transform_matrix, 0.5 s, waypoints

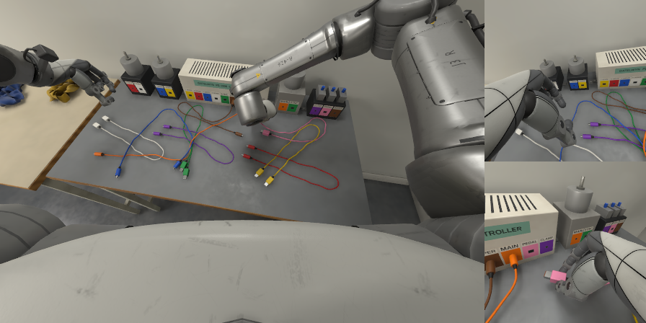R 595 -57 886, 35 23 -91, 55 -84 0, 5, tips 16 34 134, 20 62 135, 7 49 68, -11 46 60. L 529 397 1047, 9 -33 -94, -97 -26 0, 13, tips 16 -30 122, 18 -72 123, 7 -47 80, -11 -43 71. Base. Head 0 62. Camera 119 3 1391, 47 0 -88, 0 -100 0
right matrix: 0.758 0.550 0.352 0.595 0.499 -0.835 0.230 -0.057 0.420 0.001 -0.907 0.886; gripper: 0.005; thumb: 0.016 0.034 0.134; index: 0.020 0.062 0.135; middle: 0.007 0.049 0.068; ring: -0.011 0.046 0.060
left matrix: 0.246 -0.965 0.090 0.529 -0.906 -0.262 -0.332 0.397 0.344 0.001 -0.939 1.047; gripper: 0.013; thumb: 0.016 -0.030 0.122; index: 0.018 -0.072 0.123; middle: 0.007 -0.047 0.080; ring: -0.011 -0.043 0.071
base: 0.000 0.000 0.000
head: -0.001 1.081

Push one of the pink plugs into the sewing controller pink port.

right matrix: 0.538 0.807 0.244 0.555 0.735 -0.590 0.334 -0.070 0.414 0.000 -0.910 0.875; gripper: 0.000; thumb: 0.021 0.057 0.126; index: 0.021 0.041 0.125; ring: -0.011 0.045 0.061
left matrix: 0.250 -0.964 0.089 0.529 -0.905 -0.265 -0.333 0.398 0.345 0.002 -0.939 1.047; gripper: 0.014; index: 0.017 -0.072 0.123
